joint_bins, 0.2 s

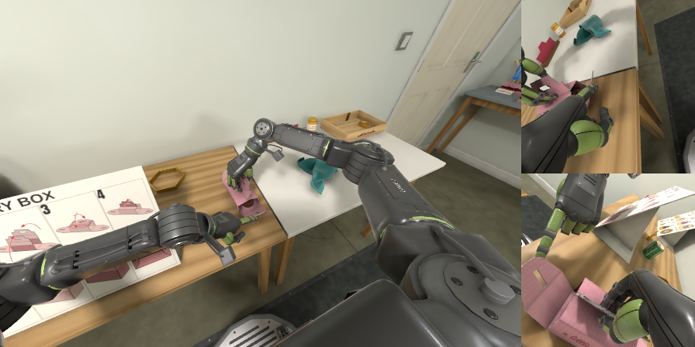R joints 75 39 -76 77 111 -73 -64, 516 -148 76, 0 0 -100, -9 100 0, 3, tips 16 38 122, 21 56 124, 4 57 124, -12 55 122, -28 55 109. L joints 69 23 -85 120 53 -70 39, 343 -51 49, -7 6 -100, -52 85 8, 0, tips 31 -79 95, 31 -145 94, 5 -40 64, -10 -38 59, -22 -38 55. Torso joints 348. Base. Head -24 43. Camera 97 -34 546, 67 -30 -68, -41 -91 0

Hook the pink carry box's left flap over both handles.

137 122 118 133 111 124 144 0 129 133 126 128 126 127 128 127 127 128 128 128 128 128 128 129 126 130 127 126 126 133 0 128 128 128 124 129 128 128 128 128 128 128 128 128 128 128 128 128 128 128 128 128
